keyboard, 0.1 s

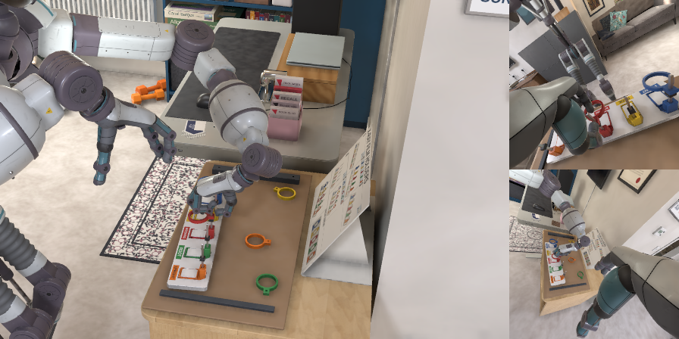R -215 707 1081, 0 100 0, 75 0 67, 119, tips 21 -14 152, 30 130 154, 6 130 155. L -87 1131 1477, -10 99 5, 99 10 1, 12, tips 24 -36 133, 26 -81 136, 9 -54 92. Camera 1230, 2 55 84, 100 -3 0

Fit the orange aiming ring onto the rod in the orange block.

L> d4 r16 q3 x3 thumb 1 -2 0 index 1 1 -1
